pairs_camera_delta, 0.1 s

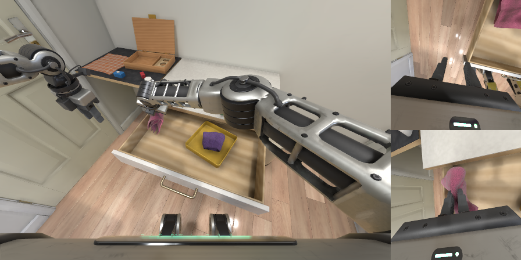R -182 -94 607, -18 10 98, 94 31 15, 10. L -378 -48 488, -3 59 81, 94 28 -17, 40. Base. Head 0 52. Camera 572, 0 -62 -79

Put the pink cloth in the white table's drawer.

R: position x=+0 y=+23 z=+26 rotation rx=+0.7 ry=-1.8 rz=+0.5 grip=-5 | L: position x=-29 y=-2 z=+0 rotation rx=-1.5 ry=+0.8 rz=-0.6 | base forward=+0 left=+0 turn_left=+0.0 | head pan=-0.1 tilt=-0.1
